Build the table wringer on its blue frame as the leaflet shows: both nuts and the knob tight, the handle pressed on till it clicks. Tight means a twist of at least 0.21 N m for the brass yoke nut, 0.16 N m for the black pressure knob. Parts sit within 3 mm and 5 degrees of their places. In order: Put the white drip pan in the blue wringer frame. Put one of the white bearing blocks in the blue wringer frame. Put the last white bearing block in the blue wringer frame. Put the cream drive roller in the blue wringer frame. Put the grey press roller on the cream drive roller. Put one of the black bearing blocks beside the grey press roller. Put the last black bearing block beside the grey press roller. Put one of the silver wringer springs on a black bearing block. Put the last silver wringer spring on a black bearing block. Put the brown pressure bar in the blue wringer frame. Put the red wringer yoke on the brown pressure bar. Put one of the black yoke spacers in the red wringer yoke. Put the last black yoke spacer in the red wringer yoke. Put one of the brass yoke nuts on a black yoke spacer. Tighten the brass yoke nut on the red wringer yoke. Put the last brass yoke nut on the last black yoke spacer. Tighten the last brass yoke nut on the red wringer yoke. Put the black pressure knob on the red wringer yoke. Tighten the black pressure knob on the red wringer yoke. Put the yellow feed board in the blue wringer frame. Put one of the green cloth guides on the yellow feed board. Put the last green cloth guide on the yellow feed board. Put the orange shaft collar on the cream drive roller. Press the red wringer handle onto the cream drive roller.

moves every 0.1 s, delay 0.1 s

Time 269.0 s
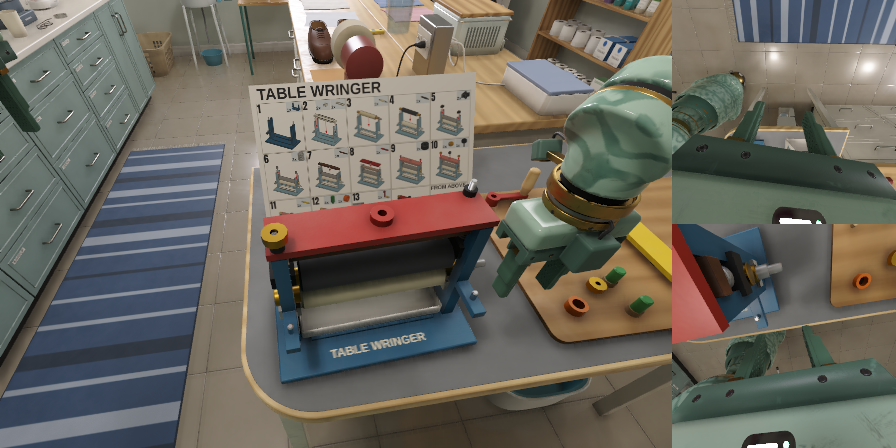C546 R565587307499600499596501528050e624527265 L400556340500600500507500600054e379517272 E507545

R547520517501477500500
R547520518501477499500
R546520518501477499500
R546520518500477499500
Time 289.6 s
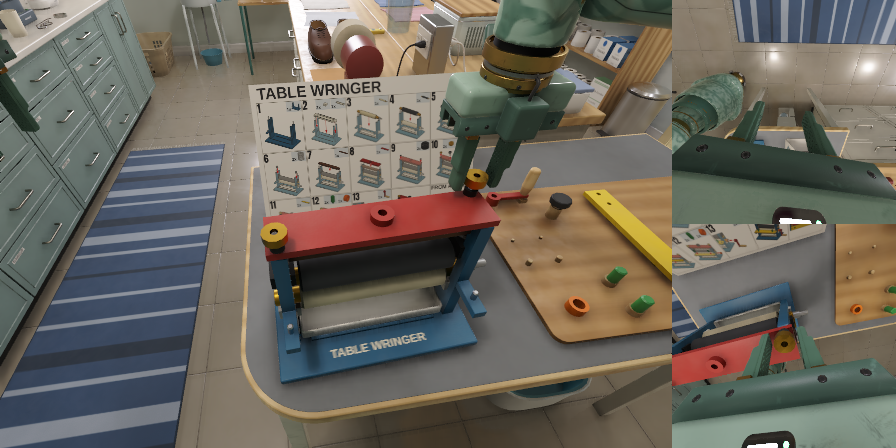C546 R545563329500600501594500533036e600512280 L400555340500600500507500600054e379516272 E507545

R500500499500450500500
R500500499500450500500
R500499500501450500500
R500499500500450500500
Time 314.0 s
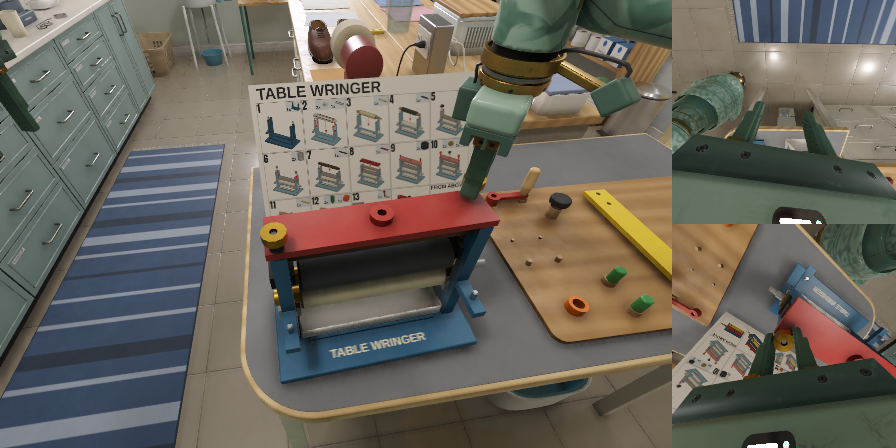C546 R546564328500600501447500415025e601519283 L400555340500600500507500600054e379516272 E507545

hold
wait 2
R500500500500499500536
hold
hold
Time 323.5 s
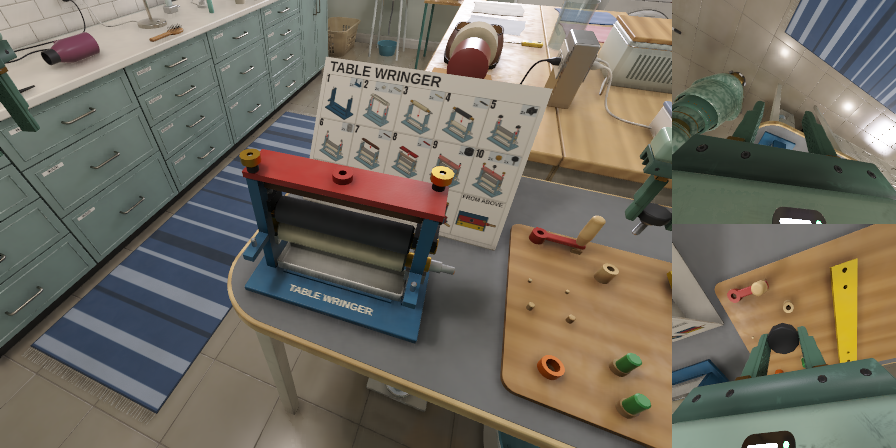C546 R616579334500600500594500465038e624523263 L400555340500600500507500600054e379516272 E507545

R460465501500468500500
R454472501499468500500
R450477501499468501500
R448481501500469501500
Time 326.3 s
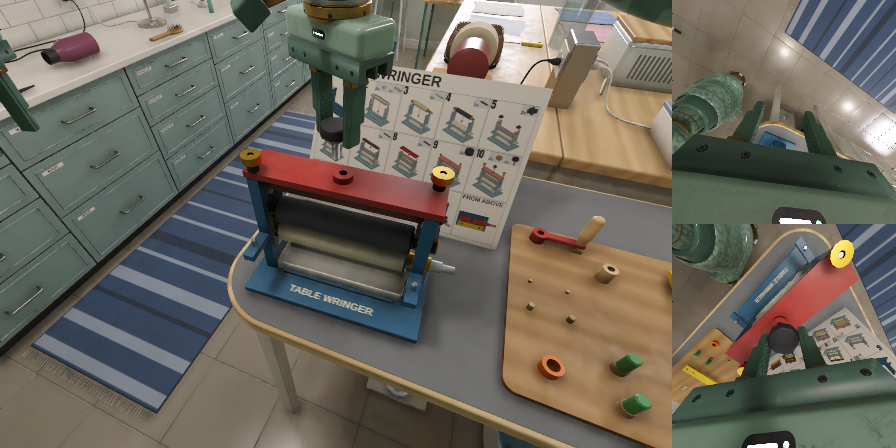C546 R503551337500600500434500575038e555505288 L400555340500600500507500600054e379516272 E507545

hold
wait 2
R501500498
hold
hold
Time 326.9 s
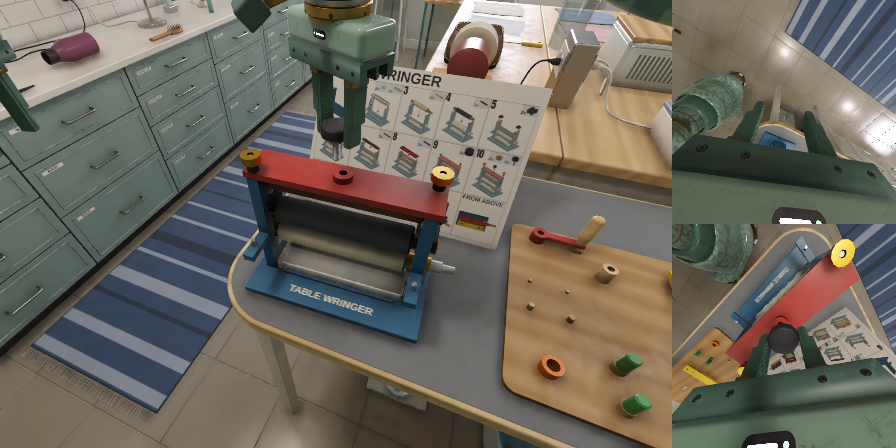C546 R503551337500600500434500575038e556505288 L400555340500600500507500600054e379516272 E507545

hold
R502501499
R505503498501500501500
R506504498
R506504498501500501500
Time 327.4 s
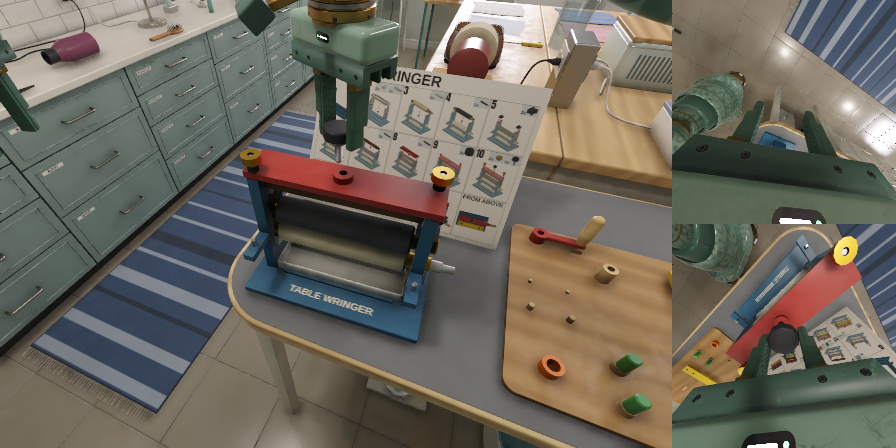C546 R505552336499600501434499575038e559506288 L400555340500600500507500600054e379516272 E507545

R503505498
R501505499
hold
R500500499
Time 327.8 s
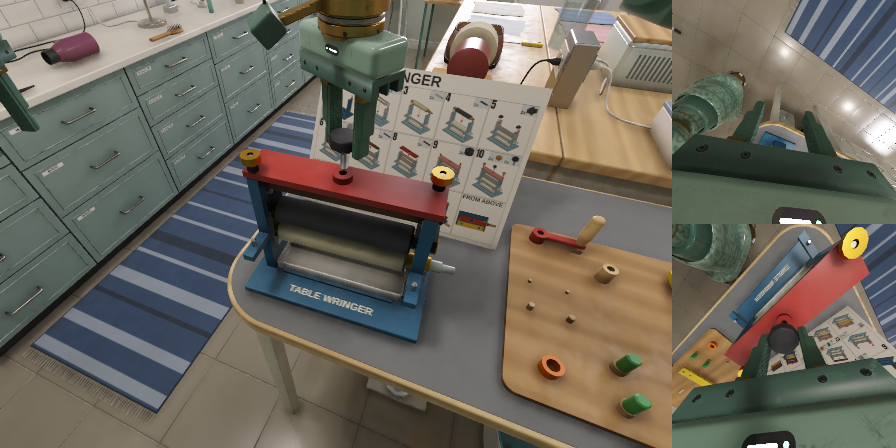C546 R506555336499600501434498575038e561506289 L400555340500600500507500600054e379516272 E507545

hold
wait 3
R500500499
R500502499
R500504500
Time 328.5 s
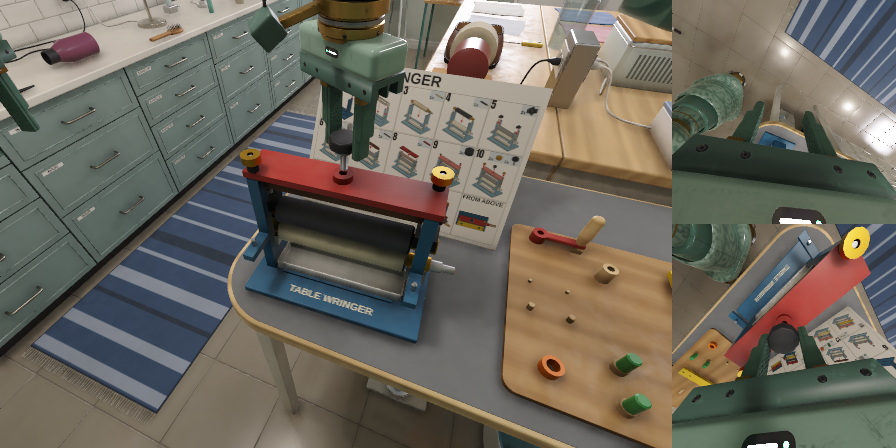C546 R506555336499600501434498575038e561507289 L400555340500600500507500600054e379516272 E507545

R500504500
R500504499
R500504499
R501505499
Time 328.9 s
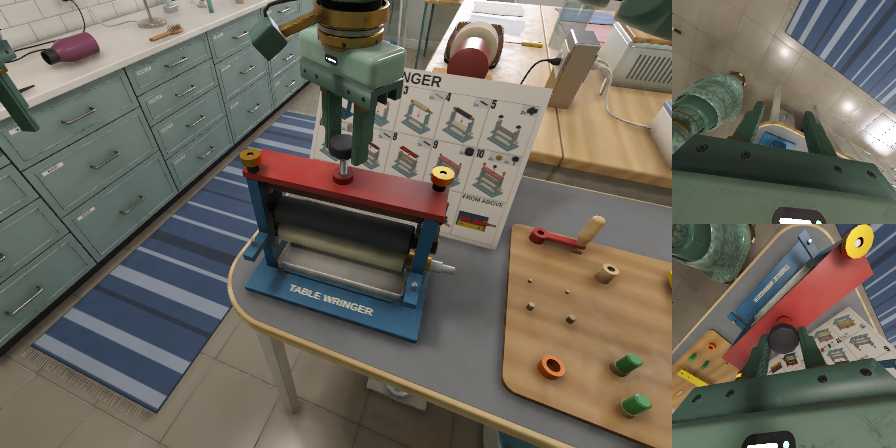C546 R506557336499600501434498575038e562508289 L400555340500600500507500600054e379516272 E507545

R501505499
R500504499
R500503499
R500504499
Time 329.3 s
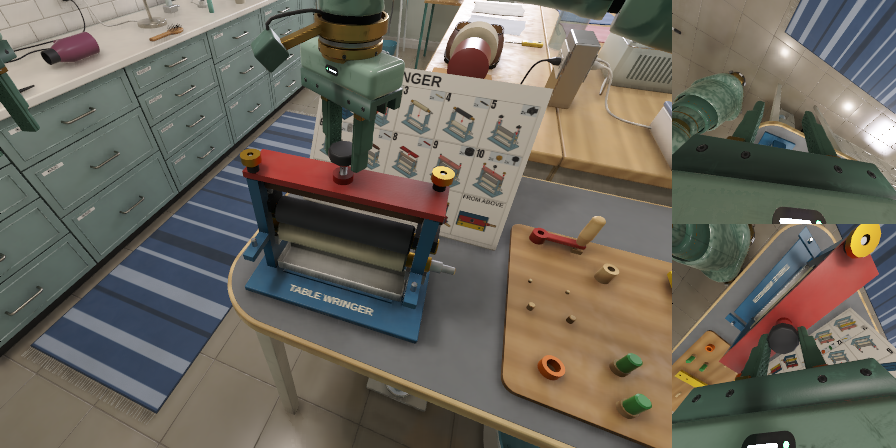C546 R505560336499600501434498575038e562509290 L400555340500600500507500600054e379516272 E507545

R500504499
R501504499
R501504499
R501504499
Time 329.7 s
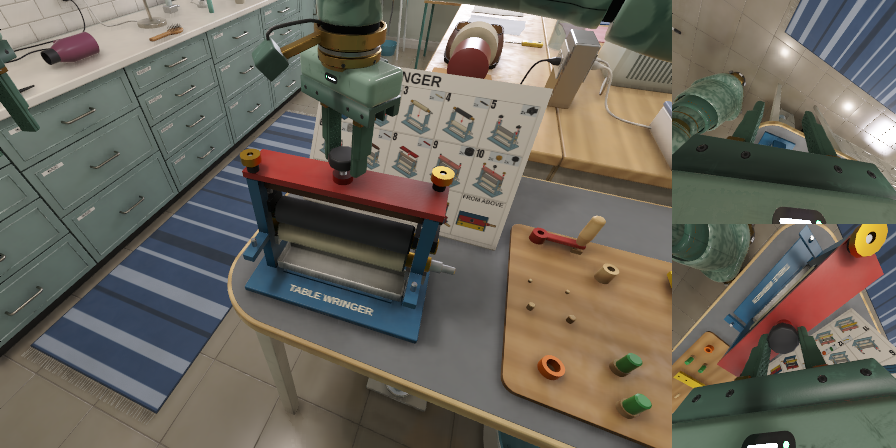C546 R506562336499600501434498575038e563510290 L400555340500600500507500600054e379516272 E507545

R501503498
hold
hold
R501502499500508500500
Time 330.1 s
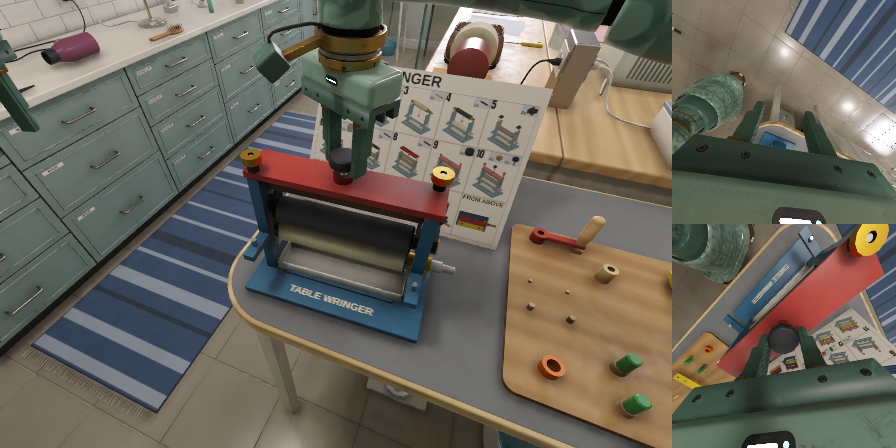C546 R506562336499600501434498575038e563510290 L400556340500600500507500600054e379516272 E507545

R501501499499518500500
R501501499499532500500
R500501499499544500500
R500501499499549500500
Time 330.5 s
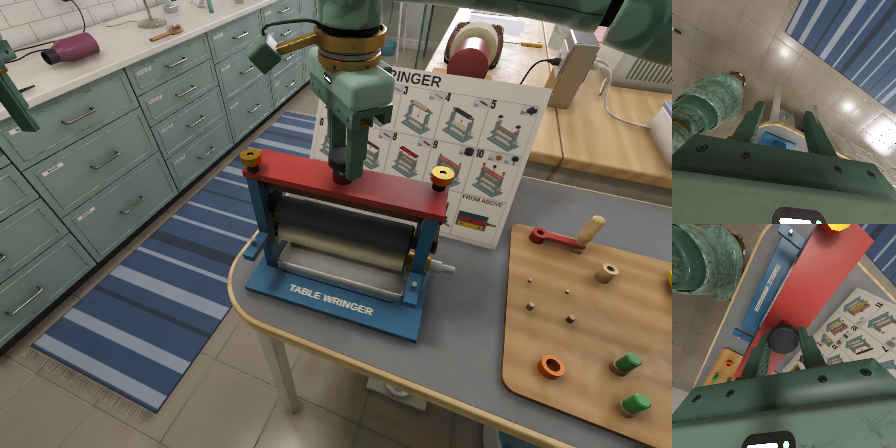C546 R505562336499600501474498597038e562510290 L400555340500600500507500600054e379516272 E507545

R500501500499550501500
R500501500499551501500
R500501501499551501500
R500501502499551501500
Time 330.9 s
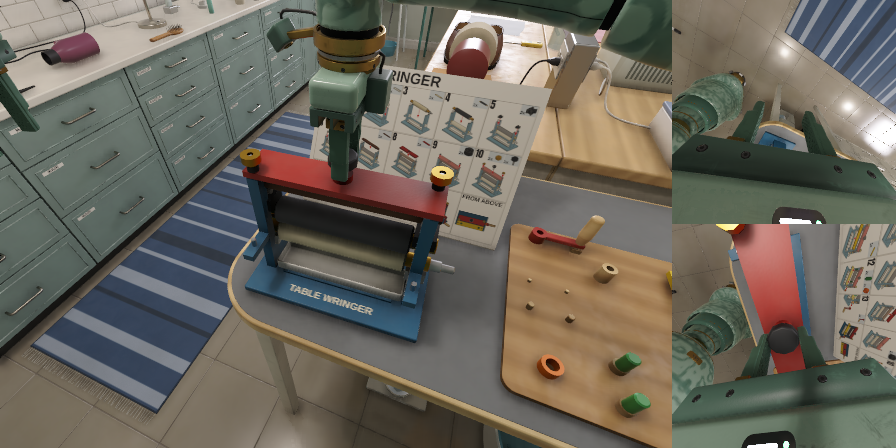C546 R505562336499600502549499587038e563511291 L400555340500600500507500600054e379517272 E507545

R500501502499551501500
R501501503499551501500
R501500503499551502500
R501500504500551502500
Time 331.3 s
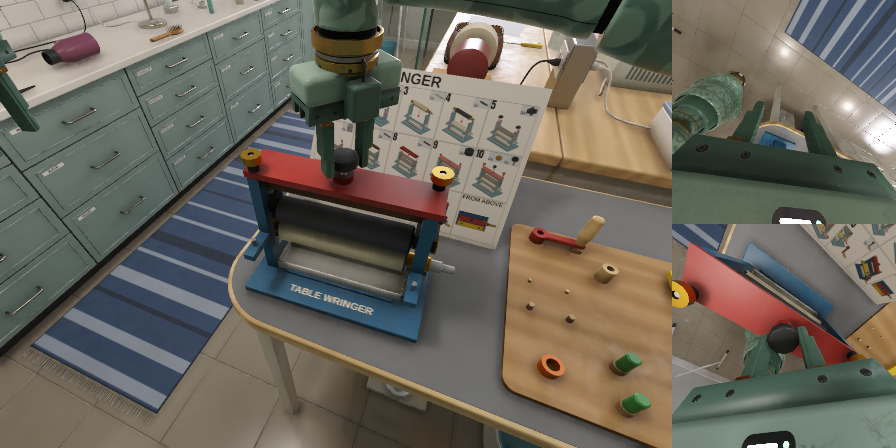C546 R505562335500600501596500528038e563512291 L400555340500600500507500600054e380517272 E507545

R502500504500551502500e504507503
R502500504500551502500e503508502
R503500504501551502500e505505502
R503500504501551501500e504505501
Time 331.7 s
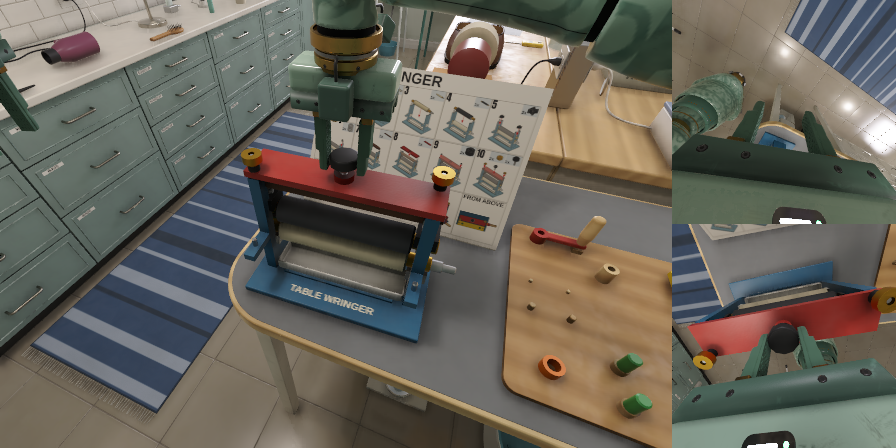C546 R505562335500600500588500453038e563514292 L400555340500600500507500600054e380516272 E507545

R504500504501552501500
R505500504501552501500
R505500503501551500500
R505500503501551500500
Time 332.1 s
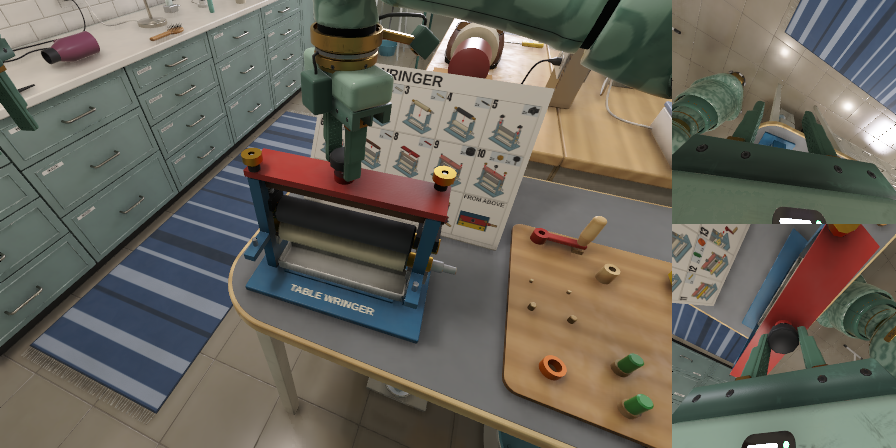C546 R505562335499600500530500405038e563515292 L400555339500600500507500600054e380516272 E507545

R506500502501551500500
R506500502501551500500
R506500501500552500500
R506500500500552500500
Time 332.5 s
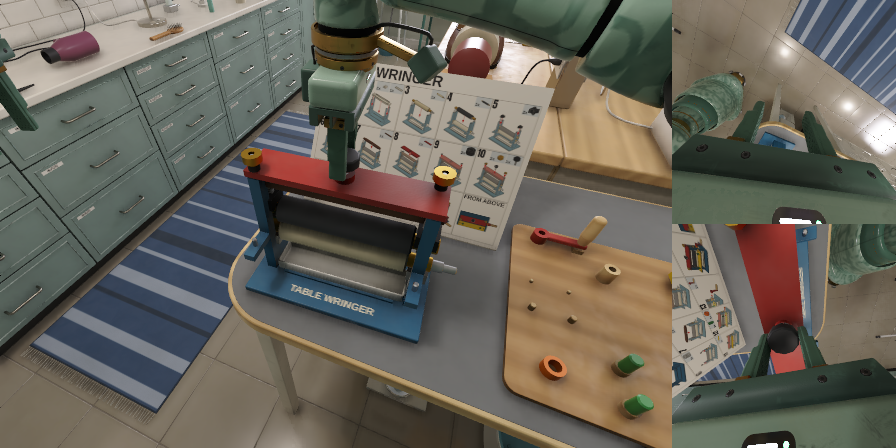C546 R505562336498600501455500411038e564517293 L400555339500600500507500600054e380516272 E507545

R506500500500548499500
R505500499499529499500
R505500499499510500500
hold
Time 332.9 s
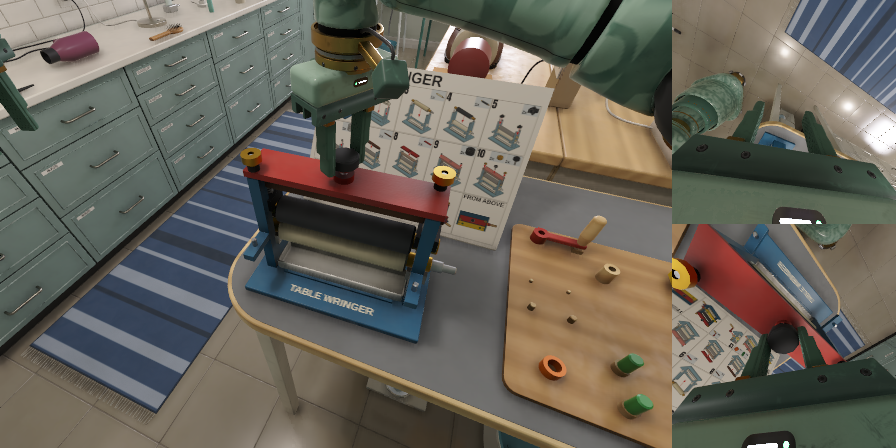C546 R505562336498600502421500439038e564519293 L400555339500600500507500600054e380516272 E507545

hold
R504500499500493499510
R504501499500483499509
R503500499499469500500
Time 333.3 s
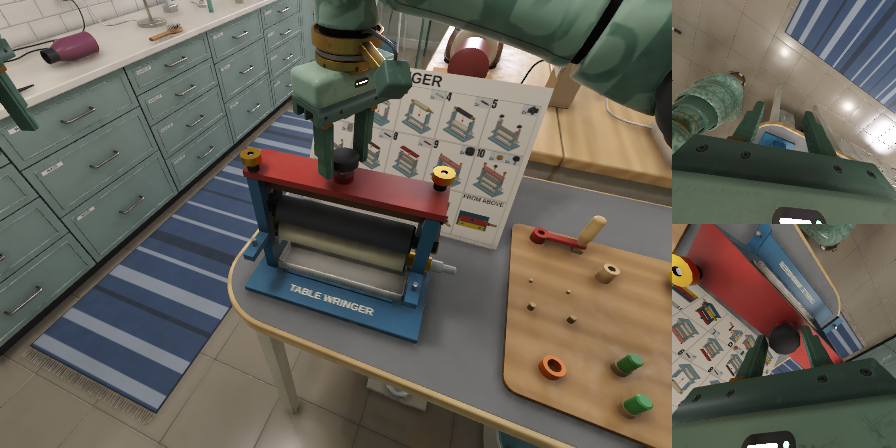C546 R505562336499600502429500430048e564518293 L400555339500600500507500600054e379516272 E507545

R500499499500456500500
R499499499501451499500
R500500499500450499500
R500500499500450499500
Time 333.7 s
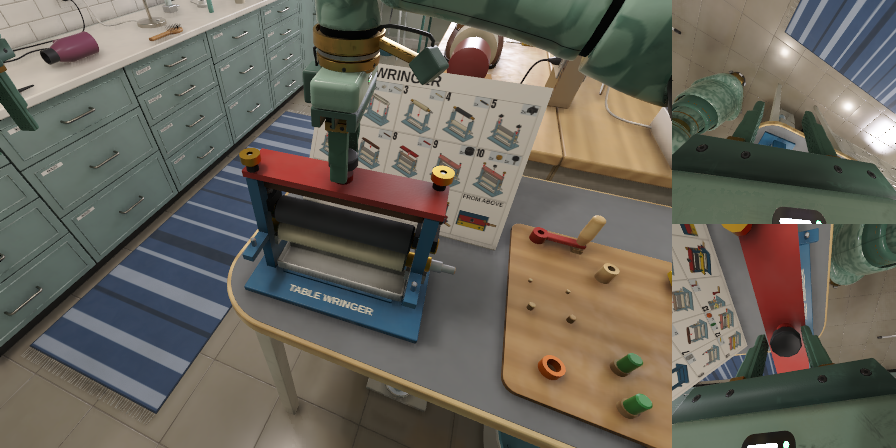C546 R505562336499600501492501400047e563516292 L400555339500600500507500600054e379516272 E507545

R500499499501450500500
R500499499501450500500
R501499500500450500500e498498500
R500499500500450499500
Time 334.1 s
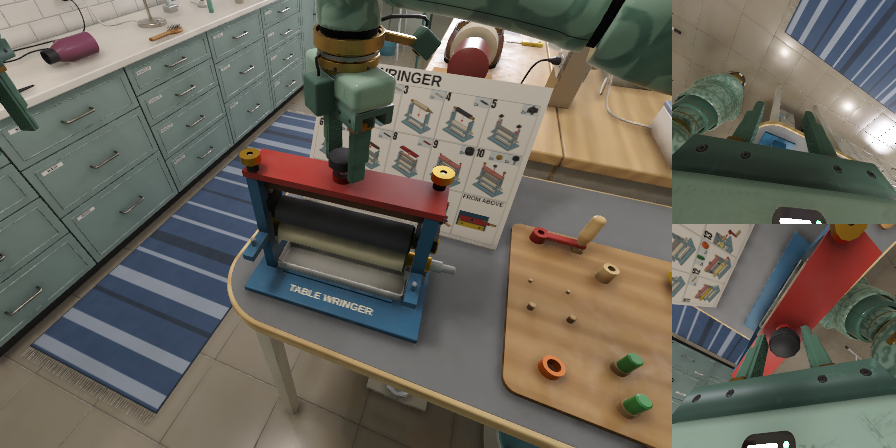C546 R505562336499600501564501423047e563515292 L400555340500600500507500600054e379516272 E507545

R500500499501450499500
R500500499501450500500
R500499500500451500500
R501499500500451500500
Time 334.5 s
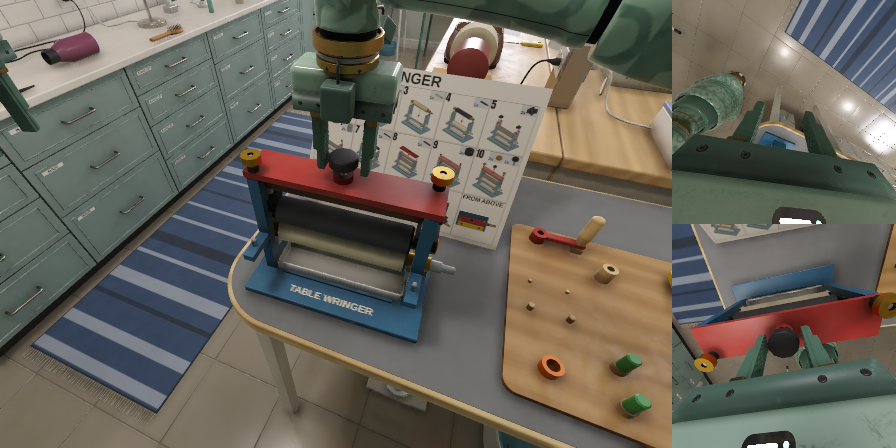C546 R505562336499600501599501490047e562513291 L400555340500600500507500600054e379516272 E507545

R500499499501450500500
R500499499501450500500
R500499499500450499500
R500500500500450499500
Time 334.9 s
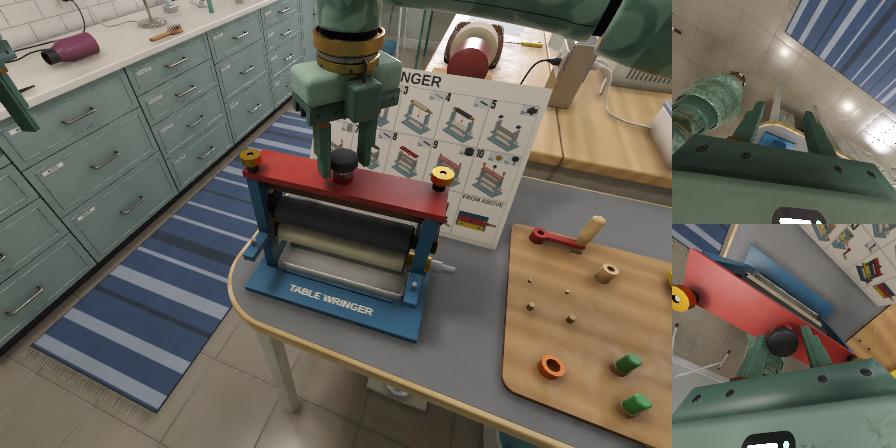C546 R505562336499600501578500562047e562511291 L400555340500600500507500600054e379516272 E507545

R500500500500450500500
R501499499501450500500
R501499499501450500500
R500499499500450500500
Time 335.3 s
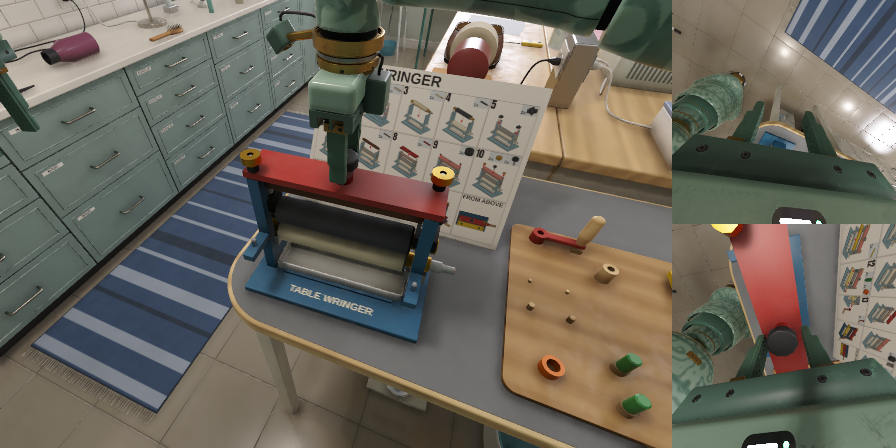C546 R505562336499600501512499599047e562510290 L400555340500600500507500600054e379516272 E507545

R499499500500450500500
R500500500500451500500
R501500499500451499500
R500499499501450499500
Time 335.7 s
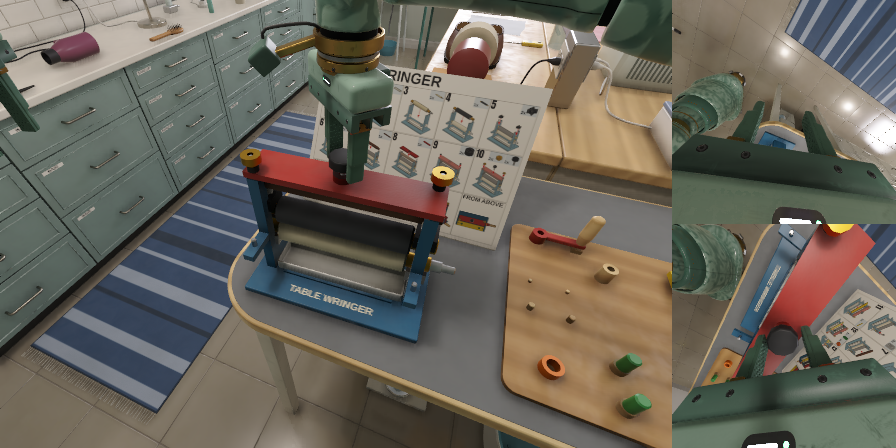C546 R505562336499600501440499580047e562510290 L400555340500600500507500600054e379516272 E507545

R500499499501450500500
R500500499500450500500
R500500500500454500500
R500499500500472500500
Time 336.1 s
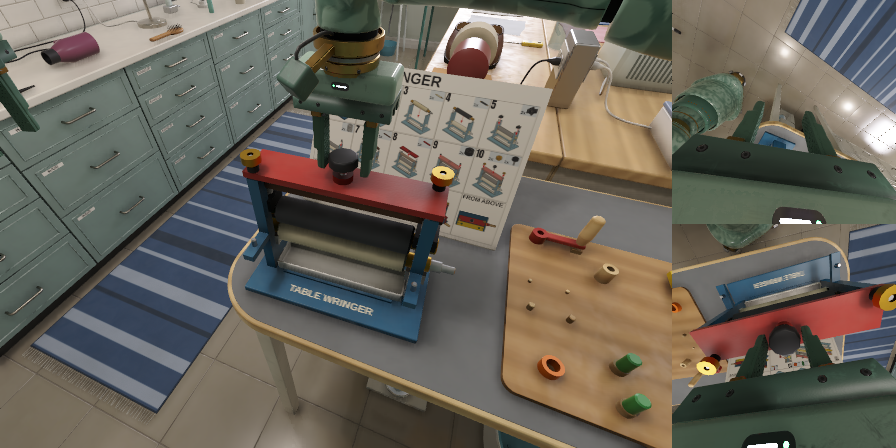C546 R505562336499600501402498517047e562509290 L400555340500600500507500600054e379516272 E507545

R500499499500490499500
hold
hold
R501499500500523501489e501504503
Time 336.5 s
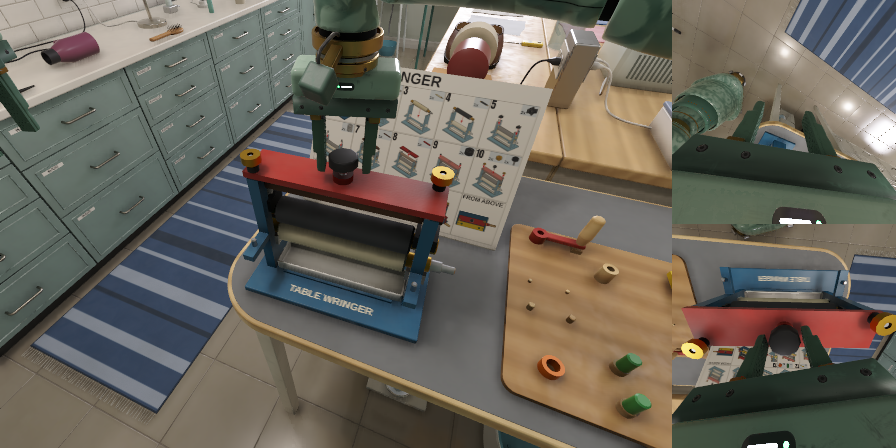C546 R505562336499600501400499509047e561509290 L400555340500600500507500600054e379516272 E507545

R501499500500545501500
R501500499500552500500
R501500499500552500500
R501500500500552501500
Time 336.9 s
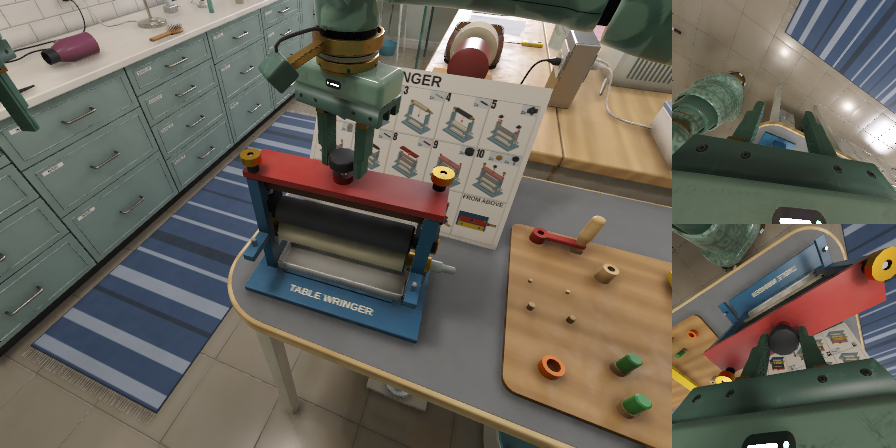C546 R505562336499600501432499574039e562510290 L400555340500600500507500600054e379516272 E507545

R500500500500552501500
R500500500500552500500
R500500500500552500500
R500500501500552501500
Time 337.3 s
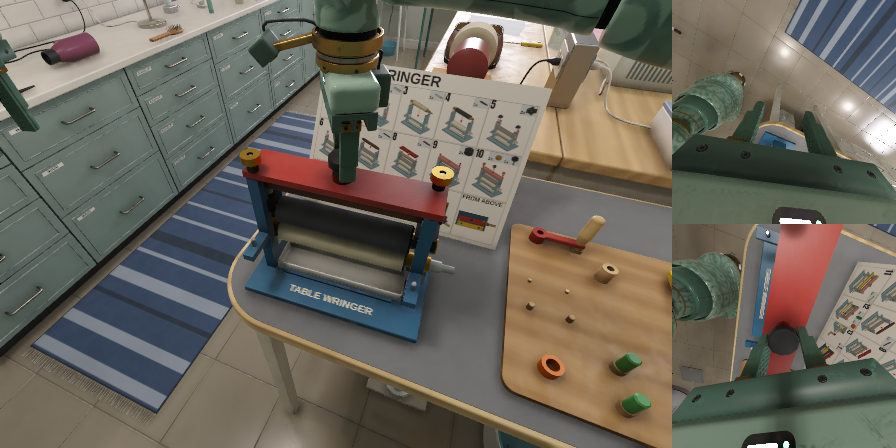C546 R505562336500600501506499600039e562511291 L400555340500600500507500600054e379516272 E507545

R500500501500552501500
R500499502500552501500
R500499502500553501500
R500499502500552501500
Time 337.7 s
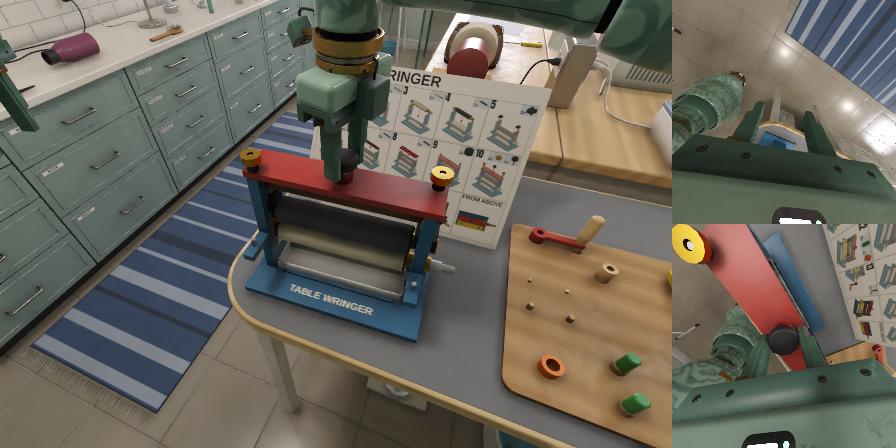C546 R505562336499600501576500564039e563511291 L400555340500600500507500600054e379516272 E507545

R501499502500552500500
R501499503500552500500e500505503
R501499503500552501500
R501499503501552501500
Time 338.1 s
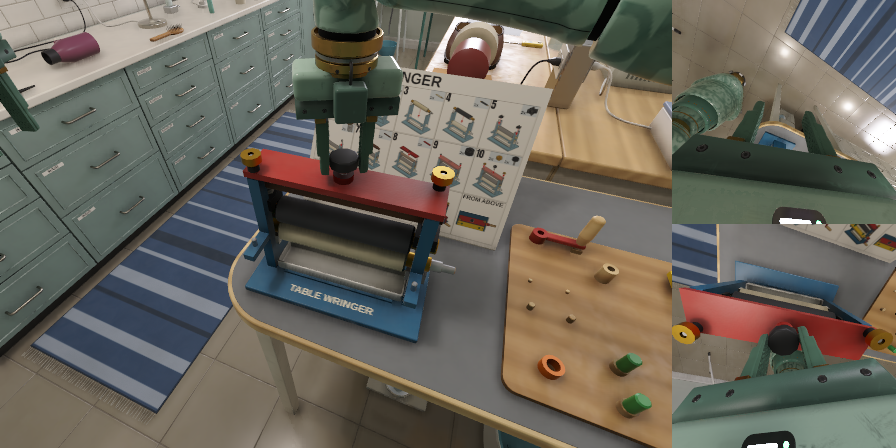C546 R505562336499600500600501490039e563513292 L400555340500600500507500600054e379516272 E507545

R502499503501553500500
R502499503500553500500
R502499503500552500500
R502499502501552500500
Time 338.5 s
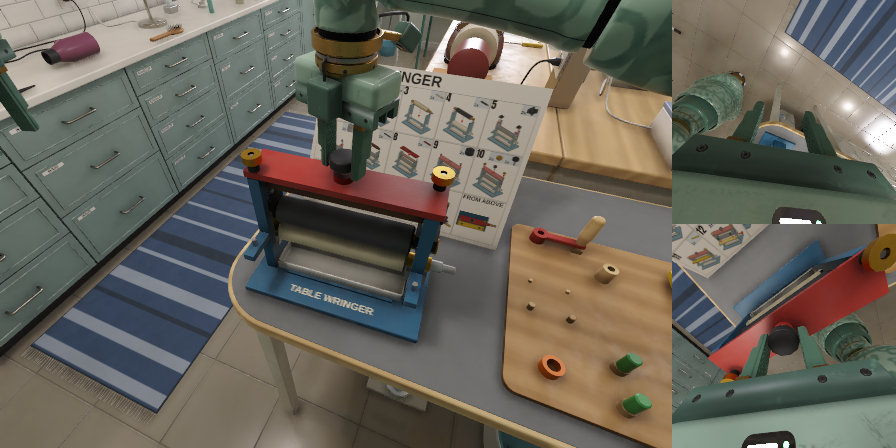C546 R505562336499600500562501421039e563515292 L400555340500600500507500600054e379516272 E507545

R503499502501552500500
R503499502500552500500
R503499502500552500500
R503499501500553500500
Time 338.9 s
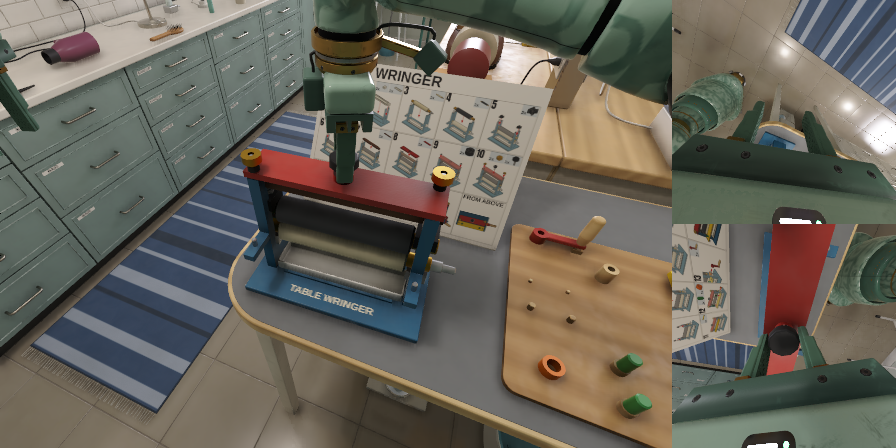C546 R505562336499600501487501401039e563516293 L400555340500600500507500600054e379516272 E507545

R503499501500553500500
R502499501500552501500e502508502
R502499501500548501500
R502498501500530500500
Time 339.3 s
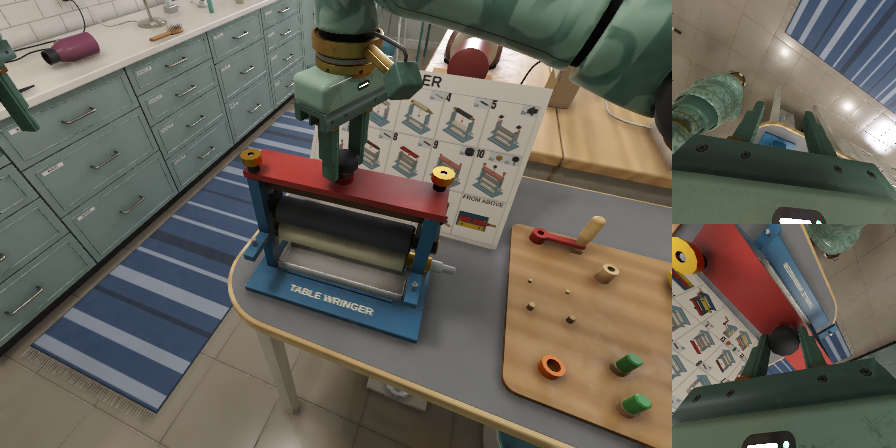C546 R505563336499600501421500439039e564519293 L400555340500600500507500600054e379516272 E507545

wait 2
R502498500500500500500
hold
R502499500500498500508
R502499500500492500500
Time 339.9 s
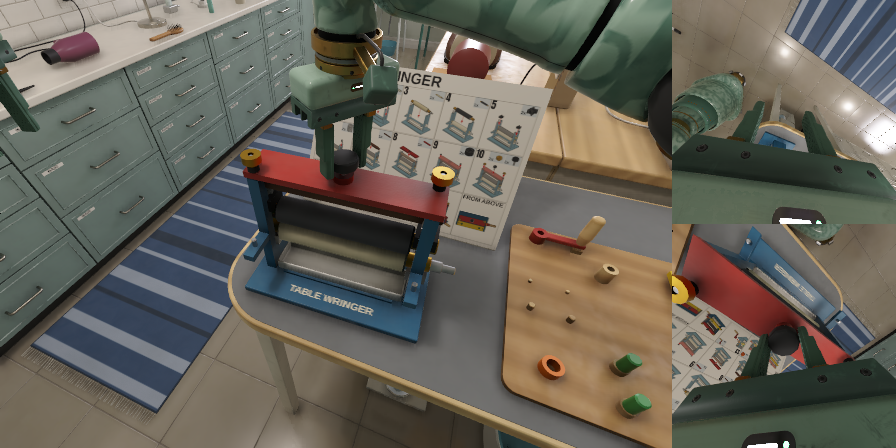C546 R505563336499600501415500447039e563520293 L400556340500600500507500600054e379516272 E507545

R501500500500483500500
R500500500500468500500
R500499499500455500500
R500499499501451500500
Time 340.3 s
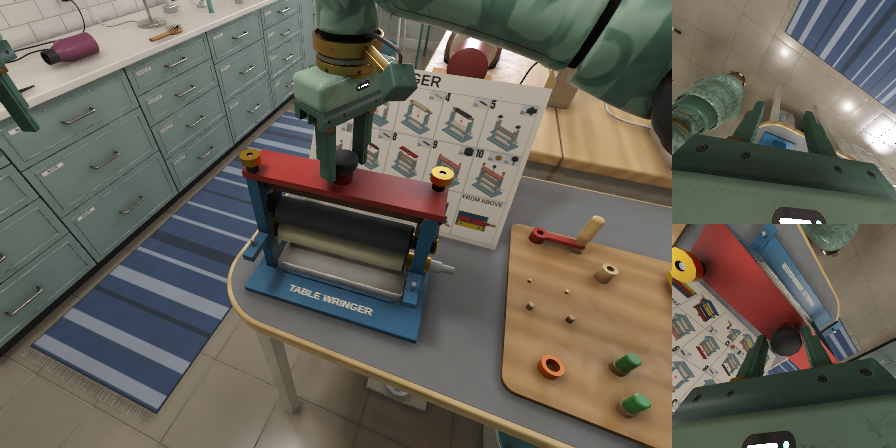C546 R505563336499600501440500420047e563518293 L400556340500600500507500600054e379516272 E507545

R500499499501450500500
R500499499500450499500
R500500500501450499500
R500499499501450500500
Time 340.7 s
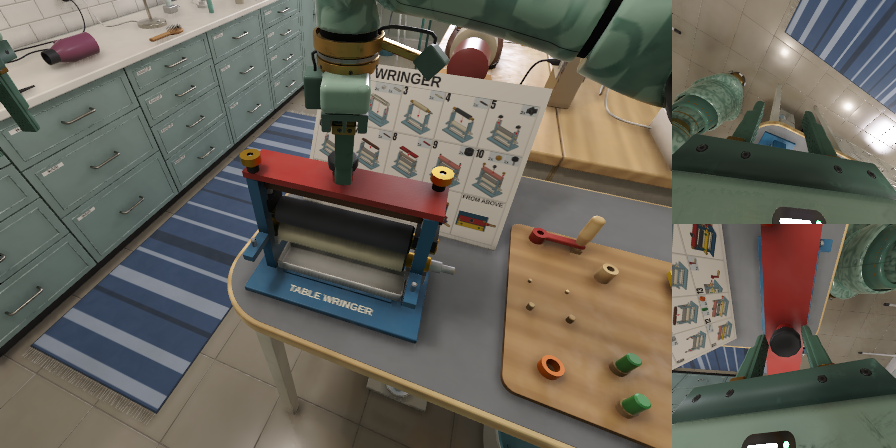C546 R505563336499600501513501401047e563516292 L400555340500600500507500600054e379516272 E507545

R501499499500451500500
R500500499500451499500
R499500500501450499500
R500499500501450500500
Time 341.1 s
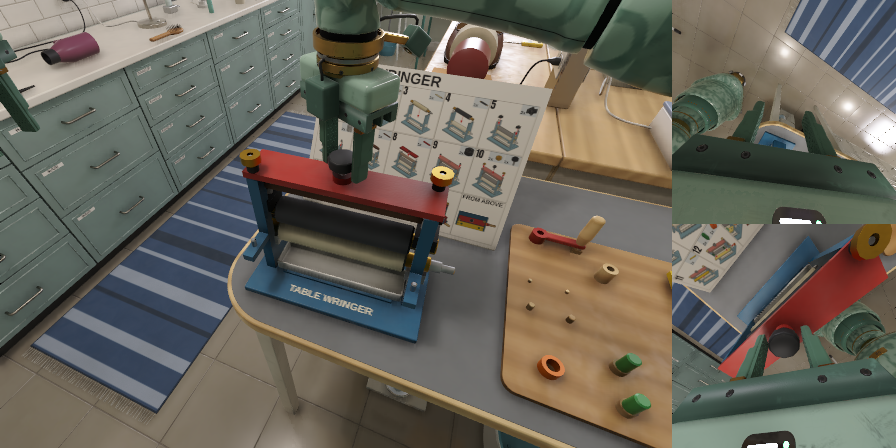C546 R505563336499600501579501438047e563514292 L400555340500600500507500600054e379516272 E507545

R501499499500450500500
R501499499500450500500
R500499500501450500500
R500499500501451500500
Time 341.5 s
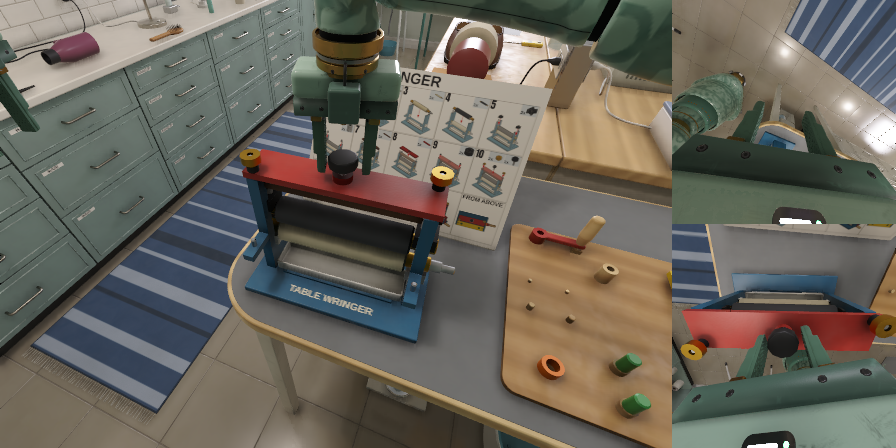C546 R505563336499600501599501511047e563512291 L400555340500600500507500600054e379516272 E507545

R500499499500451499500
R500500499500450499500
R500500499500450500500e502503501
R500499500501450500500
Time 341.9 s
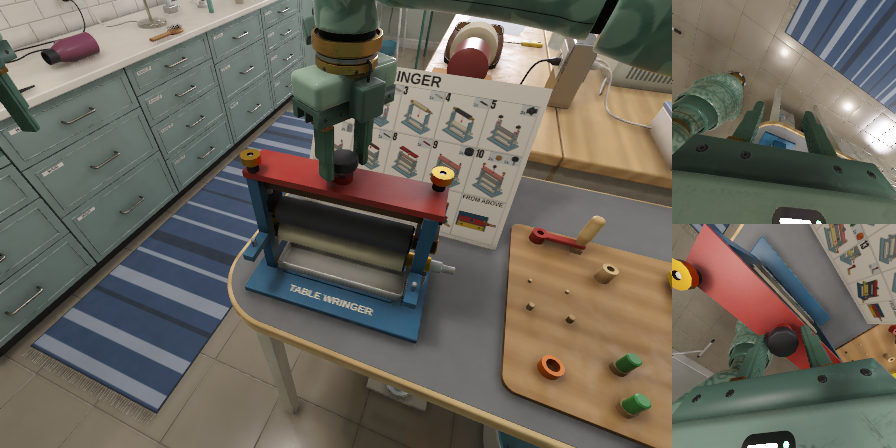C546 R505563336499600501564500577047e562512291 L400556340500600500507500600054e379516272 E507545

R500499500501450500500
R500499499500450500500
R500500499500450500500
R501500499500450499500
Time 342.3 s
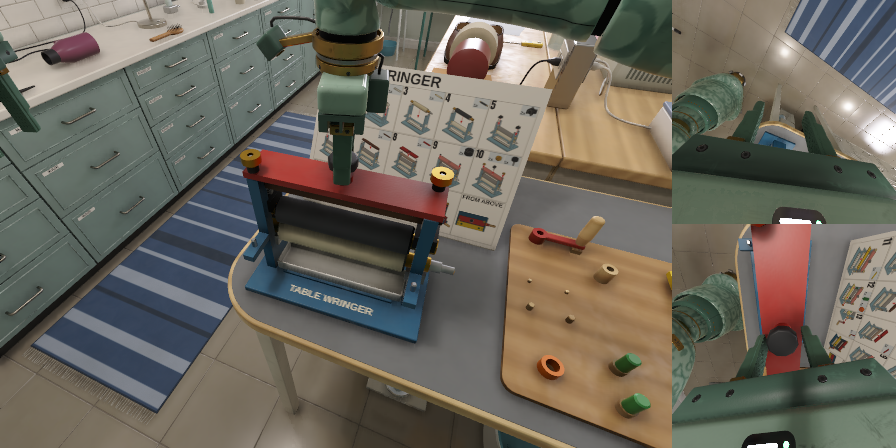C546 R505563336499600501492499600047e562511291 L400556340500600500507500600054e379517272 E507545

R501499499500451499500
R500499499500451500500
R500499500501450500500
R500499500501450500500
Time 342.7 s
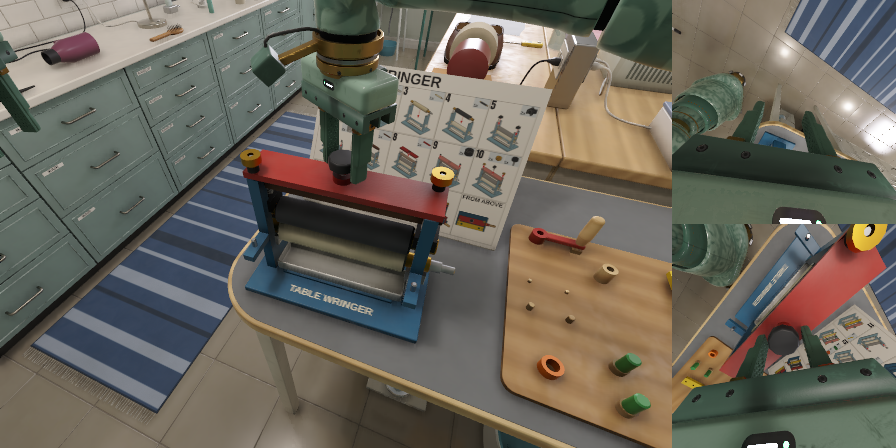C546 R505563336499600501425499566047e562510290 L400556340500600500507500600054e379517272 E507545

R500500499500454500500
R500500499500472499500
R500499500500490500500
R500499499
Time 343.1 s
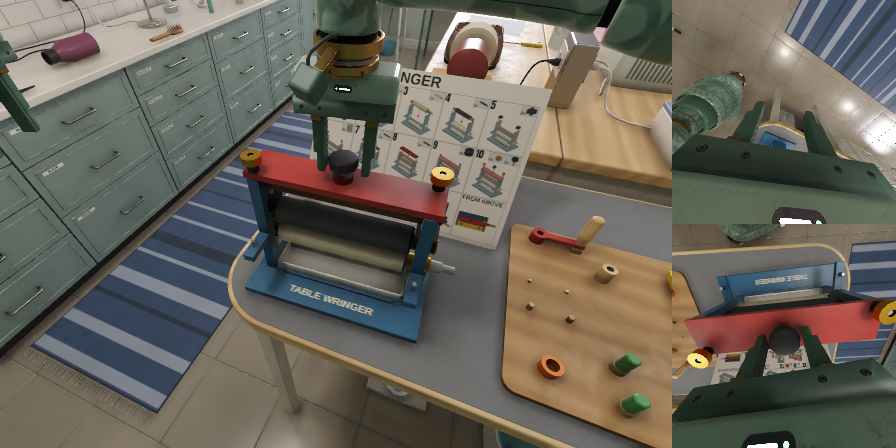C546 R505563336499600501402499517047e562510290 L400556340500600500507500600054e379517272 E507545

R500500499500501500500
hold
R500499499500504500490
R501499499500522500500
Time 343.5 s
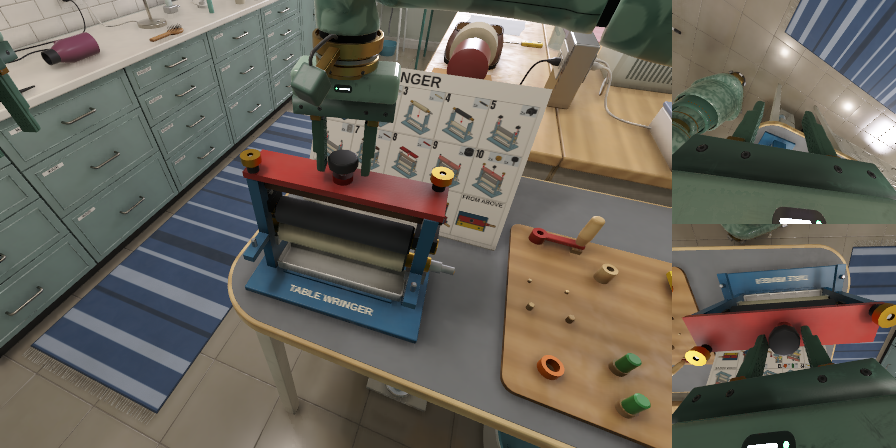C546 R505563336499600501402499518047e562510290 L400556340500600500507500600054e379517272 E507545

R501499500500541500500
R501500500500550500500
R501499500500551500500
R501499500500551501497
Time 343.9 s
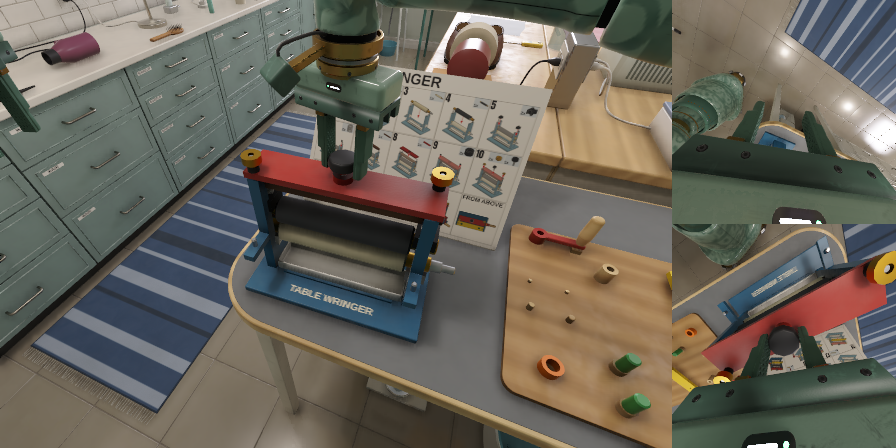C546 R505563336499600501431499572039e562510290 L400556340500600500507500600054e379517272 E507545

R500499500500551501500
R500499500500551500500
R500499501500551500500
R500499501500551501500
